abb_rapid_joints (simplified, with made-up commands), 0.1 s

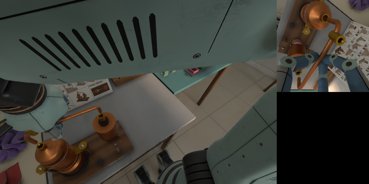R joints -56 -14 108 -22 65 63, 274 275 339, 32 11 -94, 95 -4 32, 5, tips 0 -17 147, 6 4 146, -6 4 145. Torso joints 184. Base. Camera 42 170 627, 53 -33 -78, -52 -85 0
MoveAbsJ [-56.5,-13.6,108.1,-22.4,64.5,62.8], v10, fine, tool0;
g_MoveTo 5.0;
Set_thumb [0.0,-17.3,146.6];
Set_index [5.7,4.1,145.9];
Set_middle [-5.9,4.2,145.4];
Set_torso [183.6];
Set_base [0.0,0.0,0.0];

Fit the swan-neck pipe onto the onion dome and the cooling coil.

MoveAbsJ [-56.8,-13.4,108.9,-22.4,63.8,63.5], v80, fine, tool0;
g_MoveTo 0.0;
Set_thumb [0.0,-7.9,142.3];
Set_index [-3.5,-1.7,140.0];
Set_middle [3.2,-1.7,140.2];
Set_base [0.1,0.0,0.0];
